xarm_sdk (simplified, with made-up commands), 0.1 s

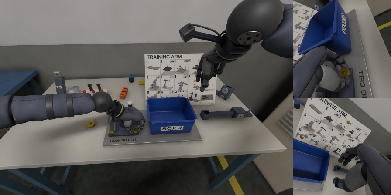R 430 -280 292, 0 0 -100, 90 -43 0, 38, tips 15 20 124, 23 73 125, 6 73 125, -10 40 66, -21 39 59. L 477 -47 43, 0 -1 -100, -17 98 -1, 20, tips 15 -29 125, 24 -63 126, 6 -64 125, -10 -43 56, -22 -42 51. Base. Head -13 40. Camera 133 -20 522, 74 -18 -64, -23 -97 0
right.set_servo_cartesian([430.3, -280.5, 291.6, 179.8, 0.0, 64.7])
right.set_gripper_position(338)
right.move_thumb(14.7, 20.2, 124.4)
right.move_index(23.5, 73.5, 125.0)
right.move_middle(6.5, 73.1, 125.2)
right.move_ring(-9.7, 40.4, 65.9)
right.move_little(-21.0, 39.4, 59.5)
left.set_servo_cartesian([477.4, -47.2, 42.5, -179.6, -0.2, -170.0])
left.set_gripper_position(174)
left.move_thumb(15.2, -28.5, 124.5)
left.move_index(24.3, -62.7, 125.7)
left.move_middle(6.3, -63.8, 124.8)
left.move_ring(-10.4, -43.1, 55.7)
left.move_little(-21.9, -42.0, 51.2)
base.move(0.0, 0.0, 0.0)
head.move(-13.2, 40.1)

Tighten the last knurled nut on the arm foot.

right.set_servo_cartesian([430.5, -280.4, 291.4, 179.9, 0.0, 64.7])
right.set_gripper_position(340)
right.move_thumb(14.6, 19.6, 124.2)
right.move_index(23.5, 73.6, 125.0)
right.move_middle(6.5, 73.2, 125.2)
right.move_ring(-9.8, 39.9, 66.3)
right.move_little(-21.5, 39.5, 58.9)
left.set_servo_cartesian([478.6, -47.4, 41.4, -179.7, -0.2, -170.0])
left.set_gripper_position(41)
left.move_thumb(14.6, -41.1, 121.4)
left.move_index(23.3, -56.0, 123.7)
left.move_middle(6.2, -58.3, 122.8)
left.move_ring(-10.2, -42.6, 55.8)
left.move_little(-21.3, -41.2, 51.5)
